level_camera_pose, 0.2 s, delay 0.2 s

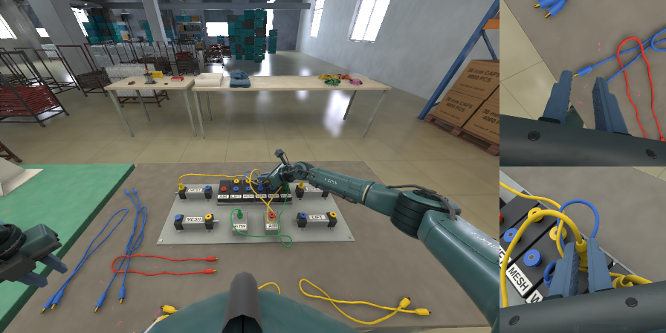R 52 498 540, -65 58 49, 60 -1 80, 11. L -457 434 141, 0 100 0, 62 0 79, 24. Base. Head -2 39. Camera 586, 0 63 78, 100 0 0
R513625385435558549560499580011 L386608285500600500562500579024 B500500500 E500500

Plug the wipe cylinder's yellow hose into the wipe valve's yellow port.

R513625385435557550560499580000 L386609285
